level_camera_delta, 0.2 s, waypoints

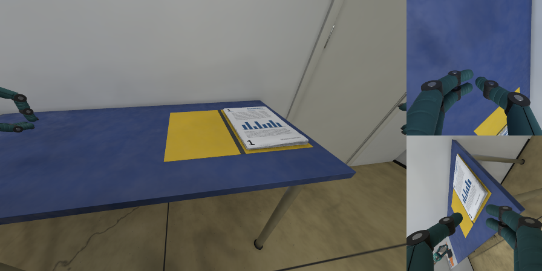R 444 134 255, -55 55 63, 38 84 -40, 35, tips 0 -27 145, 12 25 147, -12 25 147. L -458 169 309, 18 86 47, 29 -50 81, 3, tips 0 11 145, 12 -10 147, -12 -9 147. Base. Head 0 35. Camera 1037, 0 57 82, 100 0 0

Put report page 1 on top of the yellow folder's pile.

R515481483500500500499t500500500i500500500m500500500 L500500500500500500501t500500500i500500500m500500500 B500500500
